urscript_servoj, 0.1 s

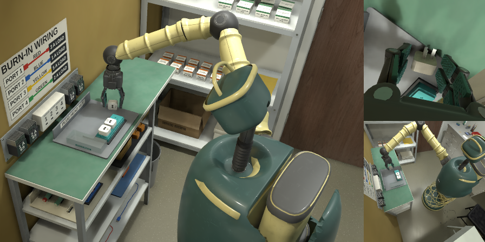R joints 132 35 32 93 -49 -62 84, 794 -290 44, -4 7 -100, -82 -57 -1, 60. Torso joints 516. Base. Camera -232 854 1203, 39 -67 -63, -82 -56 9
servoj([2.2960, 0.6186, 0.5548, 1.6289, -0.8581, -1.0880, 1.4646])
rq_move(118)
set_torso([0.516])
set_base([0.000, 0.000, 0.0000])

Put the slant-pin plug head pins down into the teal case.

servoj([2.3502, 0.5508, 0.4935, 1.7043, -0.9787, -1.0116, 1.5907])
set_base([0.000, 0.000, -0.0001])
